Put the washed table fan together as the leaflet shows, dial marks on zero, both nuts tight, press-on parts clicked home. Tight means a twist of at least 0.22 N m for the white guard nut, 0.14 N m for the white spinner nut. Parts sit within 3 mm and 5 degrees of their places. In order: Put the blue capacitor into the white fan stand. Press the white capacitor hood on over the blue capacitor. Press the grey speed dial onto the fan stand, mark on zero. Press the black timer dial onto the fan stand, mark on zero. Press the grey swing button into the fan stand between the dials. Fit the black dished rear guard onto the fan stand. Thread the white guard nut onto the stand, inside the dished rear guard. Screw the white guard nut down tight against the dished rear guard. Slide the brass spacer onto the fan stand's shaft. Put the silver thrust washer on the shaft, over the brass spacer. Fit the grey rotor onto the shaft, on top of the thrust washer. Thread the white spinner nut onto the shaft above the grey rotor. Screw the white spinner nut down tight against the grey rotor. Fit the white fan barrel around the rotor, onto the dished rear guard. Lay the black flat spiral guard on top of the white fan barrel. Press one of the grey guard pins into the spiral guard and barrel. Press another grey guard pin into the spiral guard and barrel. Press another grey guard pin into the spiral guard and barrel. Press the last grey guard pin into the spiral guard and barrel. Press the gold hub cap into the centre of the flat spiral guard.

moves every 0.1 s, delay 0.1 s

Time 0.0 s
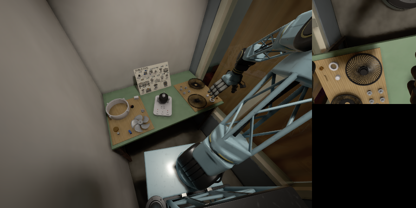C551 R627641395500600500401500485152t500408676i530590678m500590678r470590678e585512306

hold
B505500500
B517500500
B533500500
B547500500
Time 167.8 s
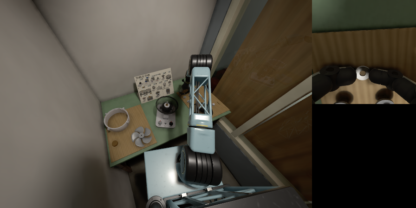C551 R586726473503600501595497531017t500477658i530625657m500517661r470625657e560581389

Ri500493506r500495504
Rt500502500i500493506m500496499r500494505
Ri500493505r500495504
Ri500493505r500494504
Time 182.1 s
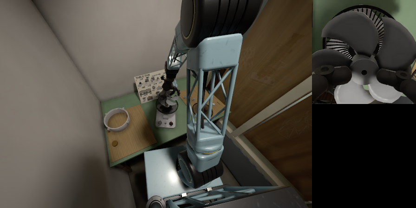C551 R524665405501600500584499555036t500470659i530595676m500529660r470595676e527513324

hold
hold
hold
R500507500500500499500
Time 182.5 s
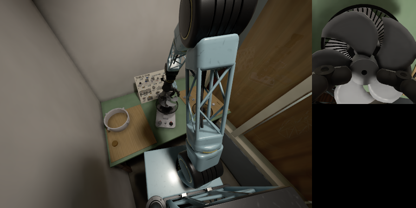C551 R524667405501600500584499554036t500470659i530595676m500529660r470595676e527513326

R500513500
R499514500
R499510501
R500508500
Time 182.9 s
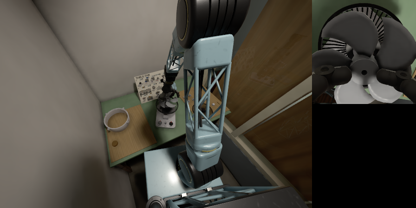C551 R524671405502600500584498554036t500470659i530595676m500529660r470595676e526515328

R500508500
hold
hold
hold
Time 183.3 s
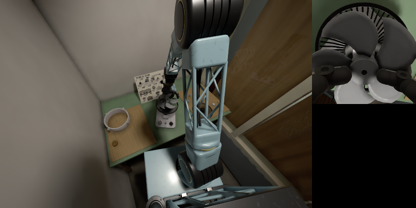C551 R524674405502600500584498554036t500470659i530595676m500529660r470595676e525516330

hold
R500508500
R500515500
R500519500
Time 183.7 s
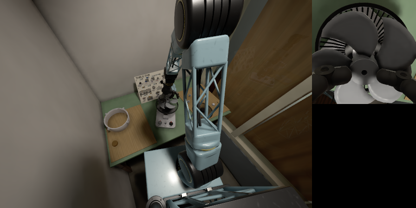C551 R524674406502600500584498554036t500470659i530595676m500529660r470595676e525516331

R500517500
R501514499
R500510499
R500505500
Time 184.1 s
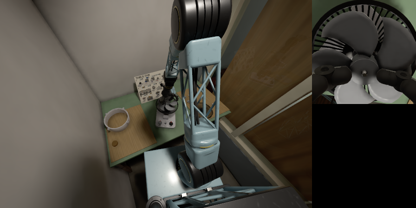C551 R524682405502600500584498554036t500470659i530595676m500529660r470595676e524519336

hold
hold
Rt500505498m500492497
R500500499t500501500m500499500
Rt500499500m500501500
